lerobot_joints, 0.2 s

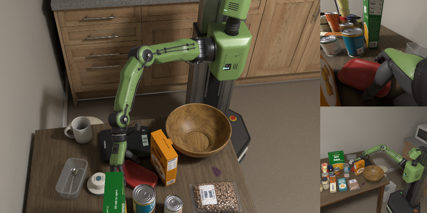R joints -46 124 66 21 169, 602 -544 26, 28 39 -88, 81 -59 0, 96, tips 15 -16 121, 21 106 124, 4 110 124, -12 110 120. Torso joints 420. Camera 1406 -569 1255, -68 12 -72, 15 99 2
{"j1.pos": -46.0, "j2.pos": 123.8, "j3.pos": 66.2, "j4.pos": 20.8, "j5.pos": 168.6, "grip.pos": 100, "thumb_x.pos": 14.7, "thumb_y.pos": -15.5, "thumb_z.pos": 121.3, "index_x.pos": 21.0, "index_y.pos": 105.6, "index_z.pos": 124.2, "middle_x.pos": 3.7, "middle_y.pos": 109.5, "middle_z.pos": 123.6, "ring_x.pos": -12.2, "ring_y.pos": 110.3, "ring_z.pos": 119.5, "t1.pos": 420.3}

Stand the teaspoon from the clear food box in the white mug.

{"j1.pos": -44.4, "j2.pos": 123.3, "j3.pos": 64.4, "j4.pos": 24.7, "j5.pos": 168.1, "grip.pos": 100, "thumb_x.pos": 14.8, "thumb_y.pos": -15.5, "thumb_z.pos": 121.3, "index_x.pos": 21.2, "index_y.pos": 110.0, "index_z.pos": 121.4, "middle_x.pos": 3.6, "middle_y.pos": 109.5, "middle_z.pos": 123.7, "ring_x.pos": -12.6, "ring_y.pos": 111.1, "ring_z.pos": 119.5, "t1.pos": 420.4}
